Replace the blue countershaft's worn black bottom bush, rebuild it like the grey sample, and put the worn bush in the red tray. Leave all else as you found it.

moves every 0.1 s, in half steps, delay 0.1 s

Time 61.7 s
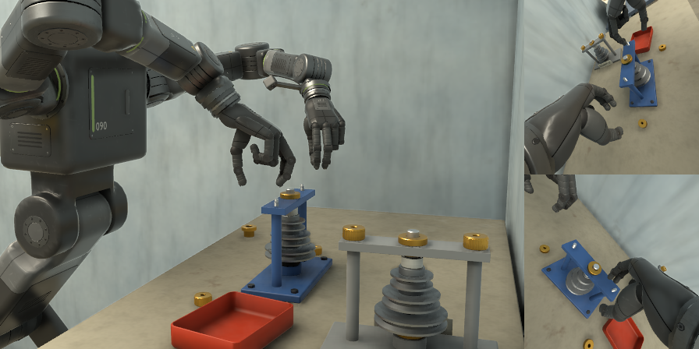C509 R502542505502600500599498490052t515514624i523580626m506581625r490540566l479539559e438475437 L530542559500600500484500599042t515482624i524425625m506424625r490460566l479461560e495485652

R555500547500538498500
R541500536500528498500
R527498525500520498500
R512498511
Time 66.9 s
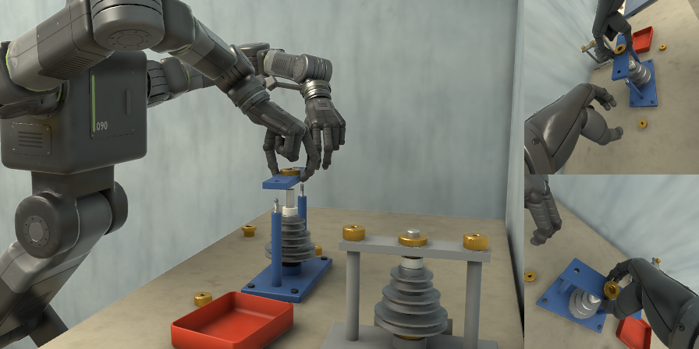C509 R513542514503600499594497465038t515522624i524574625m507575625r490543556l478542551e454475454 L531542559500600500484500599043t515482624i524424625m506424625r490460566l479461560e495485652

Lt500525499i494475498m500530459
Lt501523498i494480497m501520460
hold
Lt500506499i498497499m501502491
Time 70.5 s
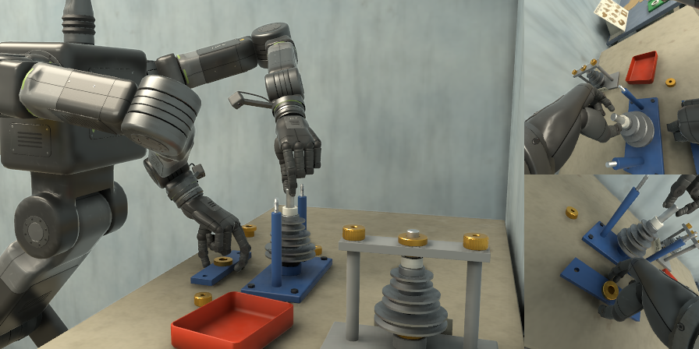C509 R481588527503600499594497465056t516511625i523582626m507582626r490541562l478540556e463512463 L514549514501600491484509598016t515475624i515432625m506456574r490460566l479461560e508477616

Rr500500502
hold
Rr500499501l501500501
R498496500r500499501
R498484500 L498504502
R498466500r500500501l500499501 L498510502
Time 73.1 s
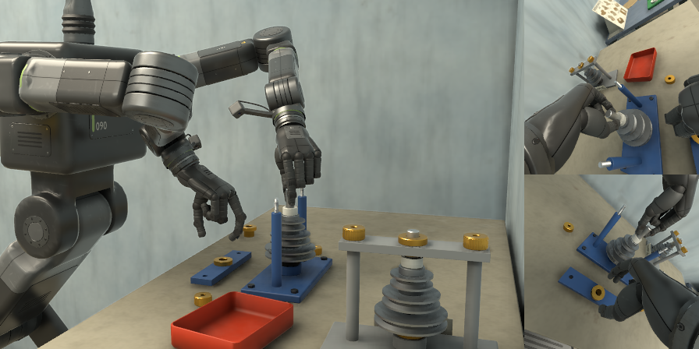C509 R479573527502600499594498465055t515512624i523582626m507581626r490540566l478539560e464503462 L514553514501600491484509598003t515466624i516439625m506456573r490460565l478461559e509479615

Lt502482494m500500497r500500497
L498496500m500500497r500500497l501499498
Lm500500497r500500497l501500498
Lm500500497r500500497l500500498
hold
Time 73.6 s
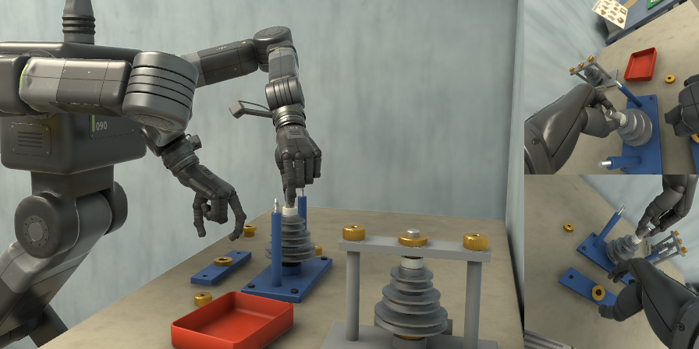C509 R479573527502600499594498465055t515512624i523582626m507581626r490540566l478539560e464503462 L514553515501600491484509598002t515465624i517439625m506456569r490460561l479460555e509479616

Lm500500497r500499497l500500498
hold
Lm500500497l500499498
hold
Lt502483494m500499498r499499499l500499499
L496496499
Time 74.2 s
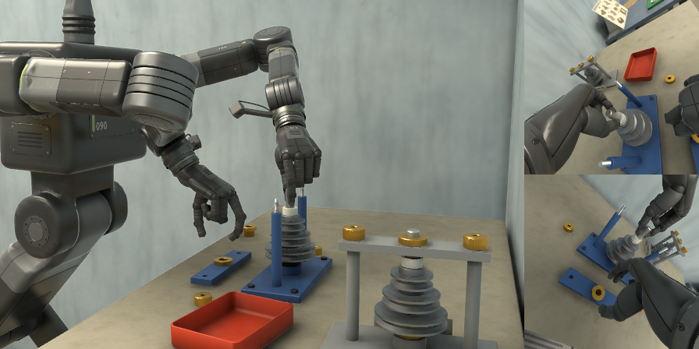C509 R479573527502600499594498465055t515512624i523582626m507581626r490540566l478539560e464503462 L514553515501600491484509598002t515465624i517439625m507456564r490459557l478459552e509479616

hold
L496494499r500498499l500499499
hold
hold
Lt504472488i504526489m500500501r500500501l501500501
Lt506460477i507537478
Lt507458475i508539476
Lt507458475i509539476m500500499r500500499l500500499
hold
Lt507459476i509540475
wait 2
L498490500
L498486500
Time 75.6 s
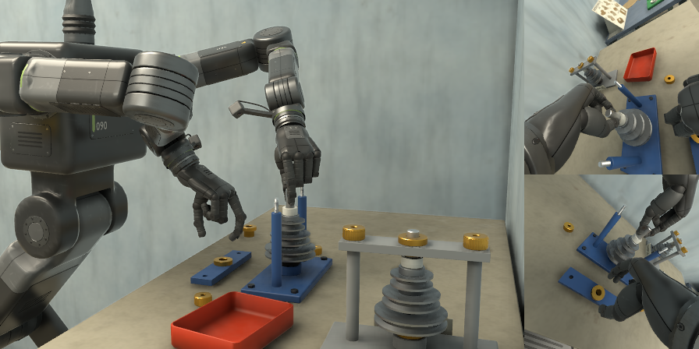C509 R479573527502600499594498465055t515512624i523582626m507581626r490540566l478539560e464503462 L514553515501600491484509598001t515463624i516440625m507455563r490457556l478458551e509479616

L496482499
L497476497
L496470499
L496470499
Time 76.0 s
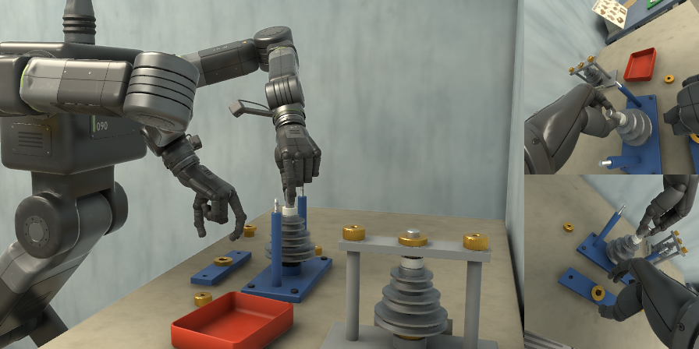C509 R479573527502600499594498465055t515512624i523582626m507581626r490540566l478539560e464503462 L514553515501600492484508598001t516463624i516440625m507455563r490457556l478458551e508479616

L496476499
L496474499
hold
hold
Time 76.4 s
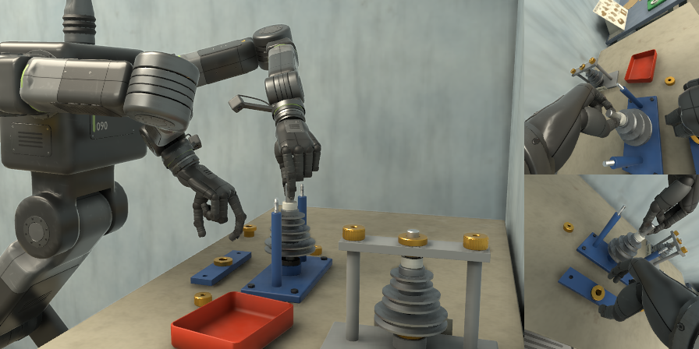C509 R479573527502600499594498465055t515512624i523582626m507581626r490540566l478539560e464503462 L513550515501600492484509598001t516464624i516440625m507455563r490457556l478458551e508478616

hold
Rt499498500i499503500m499495498
Rt499490501i497511501m498478488
Rt500482500i494519499m499466469 L496486501498500500500
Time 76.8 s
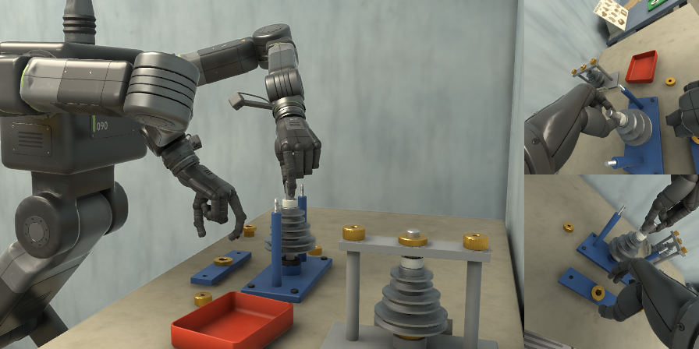C509 R479573527502600499594498465055t515511625i523584626m506577624r490540566l478539560e464503462 L514549515501600491484509598001t516463624i516440625m507455563r490457556l478458551e508478616

Rt501480499i494519498m500471460
Rt500486498i495512498m501487467
Rt500493498m501497480
Rm501499491
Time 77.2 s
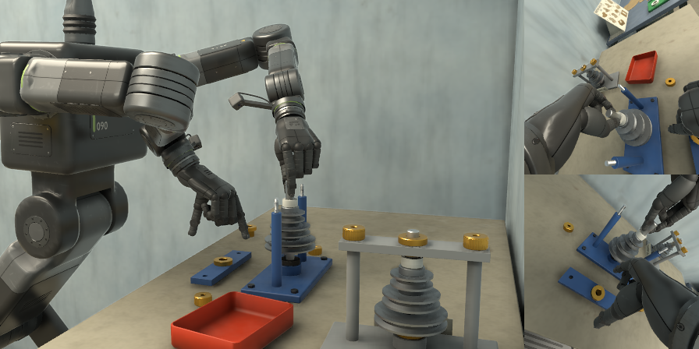C509 R479573527502600499594498465071t515489623i516605624m506544581r490540566l478539560e464503462 L514549515501600491484509598001t516464624i516440625m507455563r490457556l478458551e508478617

hold
hold
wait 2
Rt500510502i500496501 L498484500
Rt500515502i500491501 L498480500
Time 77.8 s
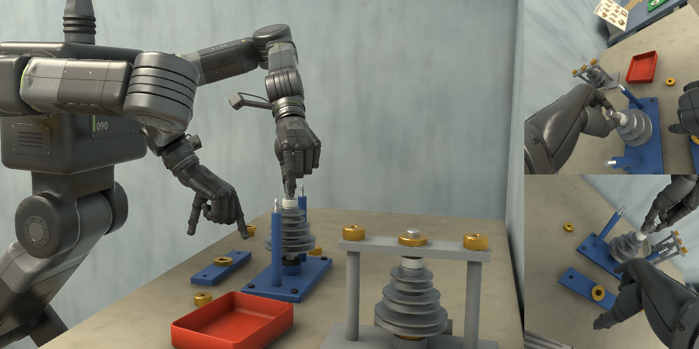C509 R479573527502600499594498465071t515488623i515604624m506543575r490540566l478539560e464503462 L514549515501600491484509598001t516464624i516440625m507455563r490457556l478458551e508478617

Rt500516501i500488500 L496476499
Rt500512500 L496472499
Rt500510500i500496498 L500468500
Ri500494499 L508466502e496490501
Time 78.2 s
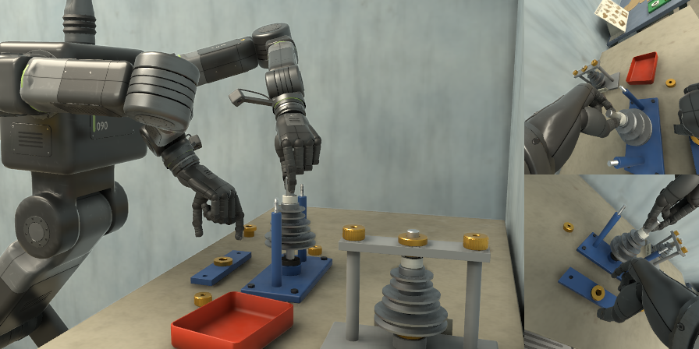C509 R479573527502600499594498465045t515506624i515590625m506543575r490540566l478539560e464503462 L514547515501600491484509598001t516463624i516440625m507455563r490457556l478458551e508477617

Rt500506500i500489500 L520470502e498496502
Ri500493500 L530474503e501506504
Ri500495500 L542478505e503514503
R500498500t500502500i500497500 L552480505e505520505
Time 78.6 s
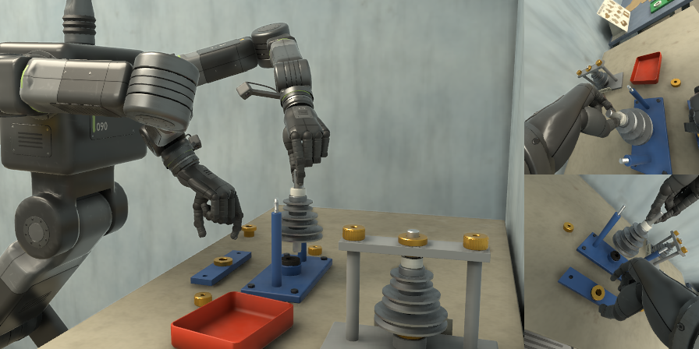C509 R479573527502600499594498465034t515513625i515581625m506543575r490540566l478539560e464503462 L519544515501600491484509598001t517464624i516440625m507455563r490457556l478458551e508477618

R515500495t500503500 L560484507e508530502
R536498487500498500500t500505500i500494500m500500499 L568484507e509532498
R563500475500494500500t501519497i501480497m500500497r500500497l501501498 L570486507e508526492
R583500467500494500500t500505500i500495500m500500499r500500499l501500500 L566484507e506520491
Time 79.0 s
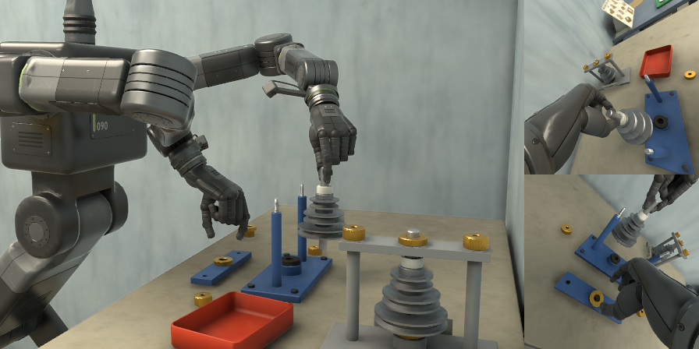C509 R484573526502600499594498466026t515518624i515575625m506543574r490540566l478539560e463502460 L532543516501600491484509598001t517463624i516440625m507455563r490457556l478458551e509482619

R596500464500494498500t499495500i499507500m500500501r500500501 L560484507
R599500463500492498500t499490501i499512501l500500501e485486476 L552484507
R593500461500492498500r500500501e486488479 L540484505
R582500465500494498500e491494486 L528482504
